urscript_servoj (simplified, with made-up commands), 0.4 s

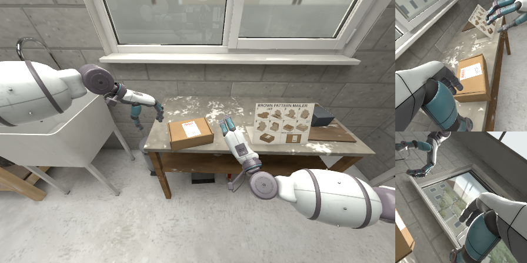R joints 73 64 -81 133 119 64 -97, 660 -171 959, 95 -7 -29, 29 44 85, 70, tips 21 13 153, 30 103 154, 6 103 154. L joints 122 57 -96 107 94 -49 -6, 731 177 965, 0 0 -100, -59 81 0, 70, tips 21 -13 153, 30 -104 154, 6 -103 154. Torso joints 407. Base. Head -4 43. Camera 229 -6 1363, 73 -5 -68, -7 -100 0
right: servoj([1.2701, 1.1090, -1.4143, 2.3212, 2.0691, 1.1115, -1.6934])
right: rq_move(105)
right: set_thumb([0.021, 0.013, 0.153])
right: set_index([0.030, 0.103, 0.154])
right: set_middle([0.006, 0.103, 0.154])
left: servoj([2.1350, 0.9986, -1.6768, 1.8612, 1.6484, -0.8560, -0.1115])
left: rq_move(104)
left: set_thumb([0.021, -0.013, 0.153])
left: set_index([0.030, -0.104, 0.154])
left: set_middle([0.006, -0.103, 0.154])
set_torso([0.407])
set_base([0.000, 0.000, 0.0000])
set_head([-0.0698, 0.7520])

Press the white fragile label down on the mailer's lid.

halt
